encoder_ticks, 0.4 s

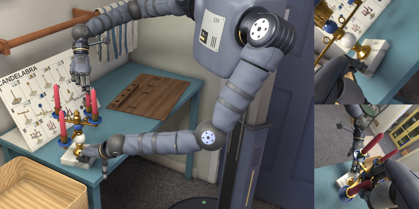R joints 48 65 -59 97 -77 59 125, 488 -282 258, 1 1 -100, 29 96 1, 0, tips 19 41 122, 22 67 127, 6 45 119, -10 43 56, -22 42 51. L joints 27 4 -50 58 54 -35 -50, 520 -76 32, 15 -13 -98, -36 92 -17, 96, tips 15 12 123, 21 -100 126, 4 -105 125, -13 -107 122, -28 -104 102. Torso joints 848. Base. Camera 735 935 882, -36 -79 -49, -91 40 3
2593,2789,1371,3152,1171,2714,3465,0,19,41,122,22,67,127,6,45,119,-10,43,56,-22,42,51,2359,2090,1484,2712,2667,1654,1482,96,15,12,123,21,-100,126,4,-105,125,-13,-107,122,-28,-104,102,848,0,0,2048

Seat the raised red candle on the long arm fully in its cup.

2600,2778,1370,3145,1163,2718,3472,8,20,36,122,21,72,127,7,49,120,-11,43,56,-21,42,51,2364,2083,1481,2691,2657,1650,1486,95,15,12,123,20,-89,128,4,-108,125,-13,-107,122,-28,-104,102,848,0,0,2048
